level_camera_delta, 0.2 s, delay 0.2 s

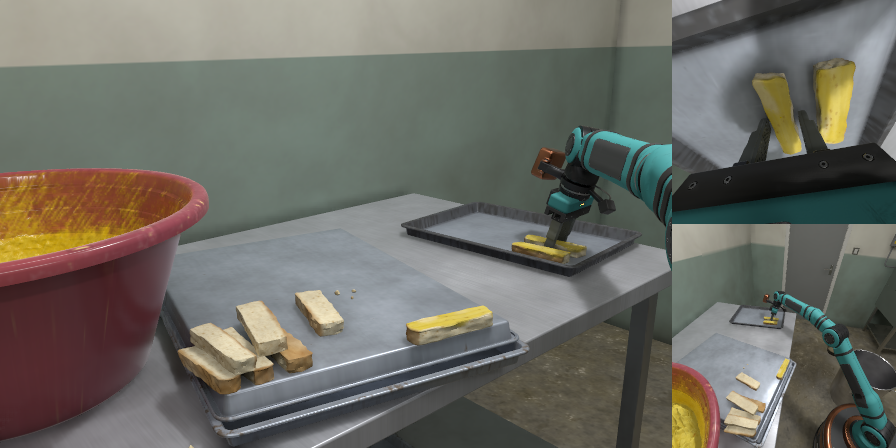R 475 419 1281, -19 96 21, -75 0 -66, 39. Camera 442, -1 27 96, 100 3 0

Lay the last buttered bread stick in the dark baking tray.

R500490500500500500516
